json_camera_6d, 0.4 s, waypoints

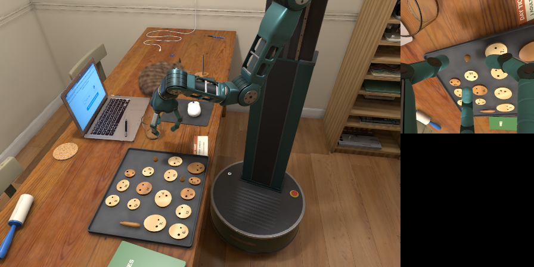R -141 -24 1059, -13 77 63, 53 59 -61, 58, tips 0 -38 152, 33 19 152, -32 19 153. Base. Camera 827, -2 -75 -67
{"arm": {"position": [-0.141, -0.024, 1.059], "rotation": [0.839, -0.254, 0.482, 0.529, 0.592, -0.609], "gripper": 0.058, "thumb": [0.000, -0.038, 0.152], "index": [0.033, 0.019, 0.152], "middle": [-0.032, 0.019, 0.153]}, "base": [0.000, 0.000, 0.000]}

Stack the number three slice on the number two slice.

{"arm": {"position": [-0.083, 0.106, 1.001], "rotation": [0.925, -0.237, 0.298, 0.380, 0.603, -0.701], "gripper": 0.059, "thumb": [0.000, -0.037, 0.152], "index": [0.033, 0.019, 0.152], "middle": [-0.033, 0.018, 0.152]}, "base": [0.000, 0.000, 0.000]}
